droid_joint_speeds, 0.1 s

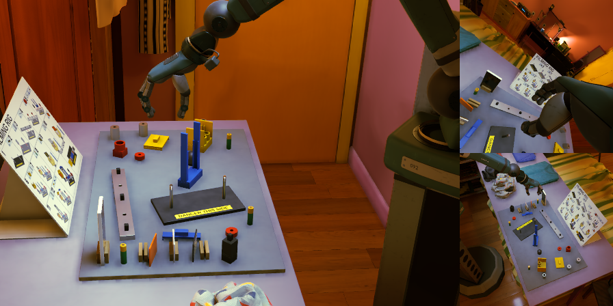R joints 62 25 102 16 -3, 352 -518 300, -2 -1 -100, 50 -86 0, 49, tips 15 16 124, 24 80 126, 6 81 125. Torso joints 715. Base. Camera 1346 347 885, -73 -51 -46, -59 81 4

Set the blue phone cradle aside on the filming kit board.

[0.34, 0.14, 0.14, -0.27, -0.05, 0.66, 0.010, 0.136, -0.020, -0.010, -0.067, -0.010, 0.000, -0.074, -0.020, 0.000, 0.000, 0.000, 0.00]
